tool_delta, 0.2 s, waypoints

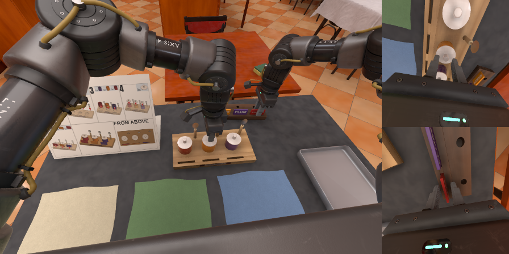R 310 536 504, 0 100 0, 1 0 100, 27. L 69 469 325, 4 100 1, -10 -1 100, 30. Base. Head -7 53. Camera 585, 0 80 61, 100 0 0

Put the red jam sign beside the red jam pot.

R500500500 L517491474500500500500 B500500500
